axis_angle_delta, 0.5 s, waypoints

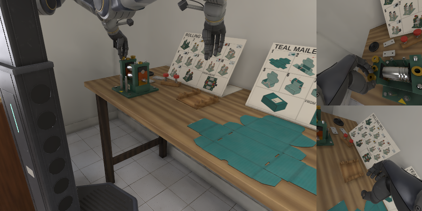R 375 -374 247, 0 0 -100, 94 35 0, 44, tips 15 17 124, 22 76 126, 4 76 126, -13 76 121, -27 78 109. L 408 105 178, -1 0 -100, -93 -35 1, 18, tips 16 -30 124, 23 -63 125, 6 -63 125, -10 -41 58, -21 -40 53. Base. Camera -405 -717 411, 74 54 -41, 59 -81 0

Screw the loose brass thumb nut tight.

right position: 0.0 0.1 0.0; rotation: 0.10 0.36 0.93 0.3; thumb: 0.0 0.0 0.0; index: 0.0 0.1 0.0; middle: 0.0 0.0 0.0; little: 0.0 0.0 0.0
left position: 0.0 0.1 0.0; rotation: 0.00 0.00 -1.00 51.4; gripper: 0.3; thumb: -0.1 -1.4 -0.4; index: -0.1 0.5 -0.1; middle: 0.0 0.4 -0.2; ring: -0.1 -0.1 -0.1; little: 0.0 -0.2 -0.2
base: 0.0 0.0 0.0
